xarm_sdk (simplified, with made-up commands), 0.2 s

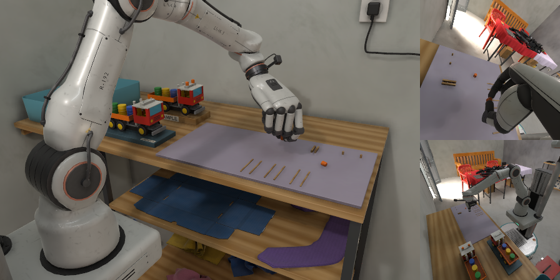R 589 -224 69, 2 -3 -100, -42 -91 2, 0, tips 24 52 154, 26 81 157, 9 64 89, -14 61 80, -31 60 72. Base. Camera -258 -545 465, 76 51 -40, 55 -84 -3
arm.set_servo_cartesian([588.7, -223.8, 69.2, 178.6, -1.6, -24.8])
arm.set_gripper_position(0)
arm.move_thumb(24.2, 52.0, 154.0)
arm.move_index(26.0, 81.1, 156.5)
arm.move_middle(8.7, 63.9, 88.5)
arm.move_ring(-14.2, 60.6, 79.8)
arm.move_little(-31.3, 59.7, 72.3)
base.move(0.0, 0.0, 0.0)

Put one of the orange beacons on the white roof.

arm.set_servo_cartesian([580.3, -169.9, 80.6, 178.1, -1.3, -21.8])
arm.set_gripper_position(2)
arm.move_thumb(24.8, 55.5, 152.3)
arm.move_index(26.3, 77.4, 155.1)
arm.move_middle(8.8, 63.3, 88.8)
arm.move_ring(-14.6, 60.6, 79.8)
arm.move_little(-30.8, 59.8, 72.3)
base.move(0.0, -0.2, 0.0)
